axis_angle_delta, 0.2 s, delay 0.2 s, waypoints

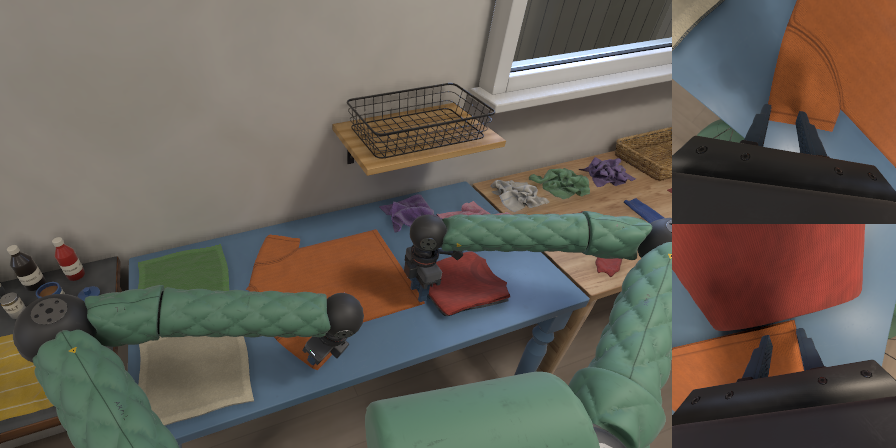R 620 -313 818, 0 0 -100, -100 6 0, 35. L 544 4 817, 30 16 -94, 48 -88 0, 36. Base. Camera -35 186 1714, 72 -29 -64, -38 -93 -1

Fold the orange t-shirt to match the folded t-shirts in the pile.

right position: 0.0 0.0 -1.6
left position: -0.1 0.3 -1.4; rotation: -0.23 0.01 -0.97 0.6
